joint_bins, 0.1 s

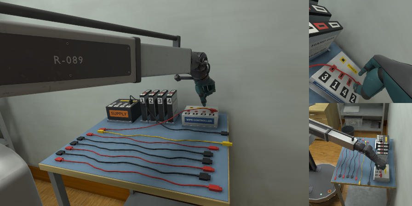R joints 19 82 221 6 -43 -24, 819 -252 108, 2 -16 -99, 100 -3 2, 9, tips 15 27 122, 15 68 123, 6 36 86, -8 31 78, -18 32 70. Torso joints 700. Base. Camera 1 -329 386, 88 35 -31, 34 -94 -9

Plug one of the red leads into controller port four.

124 127 127 107 132 138 27 128 128 128 128 128 128 128 128 128 128 128 128 128 128 128 128 128 128 128
